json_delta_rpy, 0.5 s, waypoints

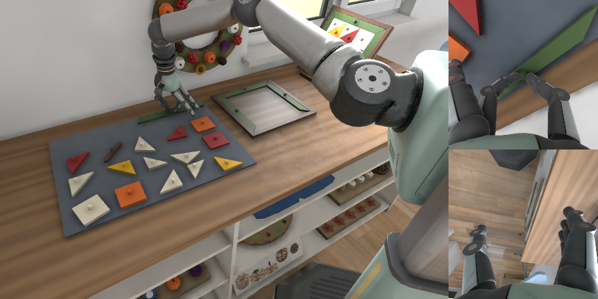R 424 -138 247, -1 -1 -100, 47 88 -1, 126, tips 0 -75 145, 23 74 147, 0 74 147, -23 74 147. L 337 789 34, 1 0 -100, 5 100 0, 7, tips 0 13 144, 23 -98 133, 0 -12 146, -23 -97 134. Base. Camera -505 401 646, 73 15 -67, 23 -97 3

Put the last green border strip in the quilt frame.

{"right": {"position": {"x": 0.1, "y": 0.1, "z": 0.1}}, "left": {"position": {"x": 1.1, "y": -8.8, "z": 26.6}, "rotation": {"roll": -0.2, "pitch": 0.0, "yaw": 0.0}, "grip": 0.00, "thumb": {"thumb_x": 0.0, "thumb_y": -7.2, "thumb_z": -3.1}, "index": {"index_x": 0.0, "index_y": 9.8, "index_z": 7.5}, "middle": {"middle_x": 0.0, "middle_y": 11.6, "middle_z": -5.1}, "ring": {"ring_x": 0.0, "ring_y": 11.8, "ring_z": 7.4}}, "base": {"forward": 0.2, "left": -0.1, "turn_left": 0.0}}
